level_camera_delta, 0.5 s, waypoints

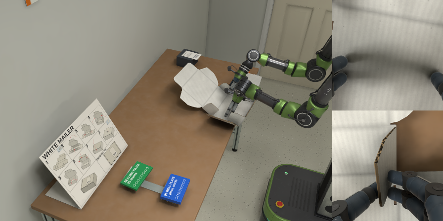R 384 1224 1694, -33 93 16, 45 0 90, 0, tips 0 -9 145, 12 7 146, -12 6 145. L 369 1263 1543, -25 96 7, 40 4 91, 104, tips 0 63 145, 12 -57 146, -12 -59 146. Base. Camera 2063, 0 63 77, 100 0 0

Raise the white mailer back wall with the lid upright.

R515542489502502504500t500516492i500486494m500490495 L499507499498499501485t500491502i500500500m500503501 B500500500
